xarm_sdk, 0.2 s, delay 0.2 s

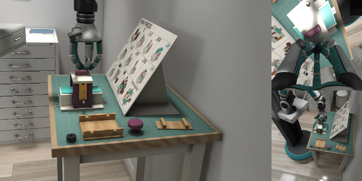R 406 112 123, 0 0 -100, -39 92 0, 19, tips 0 -17 146, 17 -5 146, 11 14 146, -10 14 146, -17 -6 146. Base. Camera 593 -854 411, -1 94 -35, 100 3 7
arm.set_servo_cartesian([405.6, 111.6, 123.1, 179.9, 0.1, -157.1])
arm.set_gripper_position(101)
arm.move_thumb(0.0, -17.0, 146.0)
arm.move_index(16.5, -5.0, 146.2)
arm.move_middle(11.3, 13.8, 146.0)
arm.move_ring(-9.7, 14.4, 146.3)
arm.move_little(-16.9, -5.9, 145.8)
base.move(0.0, 0.0, 0.0)

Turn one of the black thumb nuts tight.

arm.set_servo_cartesian([405.9, 111.4, 124.4, 180.0, 0.1, -206.1])
arm.set_gripper_position(22)
arm.move_thumb(0.0, -3.2, 138.0)
arm.move_index(-3.7, 1.4, 133.2)
arm.move_middle(-1.9, -1.1, 134.1)
arm.move_ring(2.1, -2.8, 134.3)
arm.move_little(2.0, 1.1, 134.8)
